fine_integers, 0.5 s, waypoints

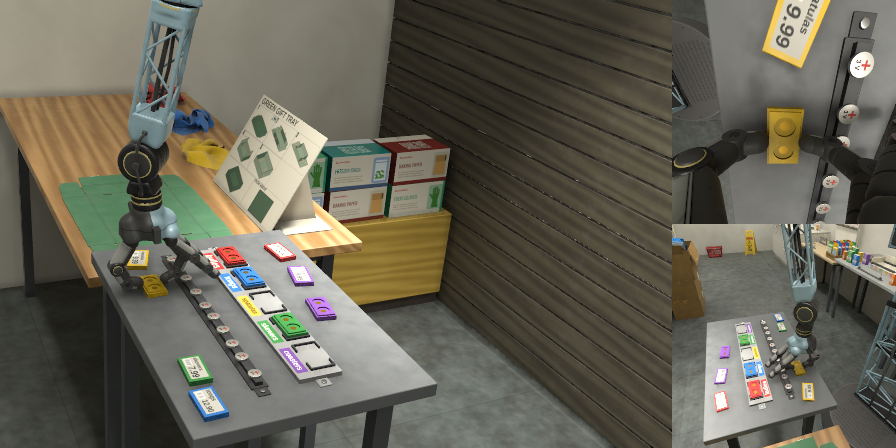R 516 -146 12, 7 -2 -100, 96 -25 7, 34, tips 0 -30 158, 30 125 157, 0 27 160, -30 125 157. Camera -316 -1491 846, 65 65 -39, 73 -68 10
51557,-14642,1164,24455,18832,629,3385,0,-2987,15814,3035,12463,15694,0,2728,16036,-3034,12463,15694

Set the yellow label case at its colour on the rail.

52603,-15957,3605,24456,18832,631,1885,0,-2872,15703,3034,11362,16623,0,2378,15877,-3034,11362,16624
